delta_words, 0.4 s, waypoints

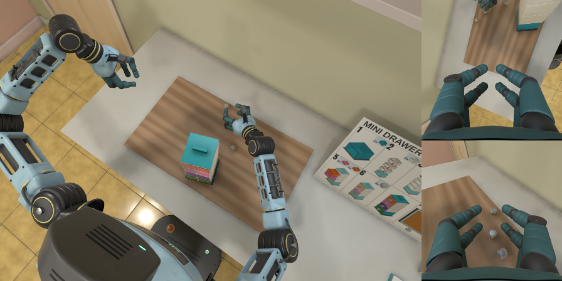R 82 926 478, -36 47 81, 91 0 41, 32, tips 18 -24 131, 19 24 131, -19 25 131, -19 -25 131. L -254 697 478, 41 91 6, -27 18 -94, 12, tips 19 14 131, 19 -14 131, -19 -15 131, -19 14 131. Base. Camera 1855, 0 93 36, 100 0 0

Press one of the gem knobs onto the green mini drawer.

R down 12 away 2 tipaway 0 open 1t500500500i500500500m500500499r500500500 L right 0 open 1t500500500i500500500m500500500r500500500
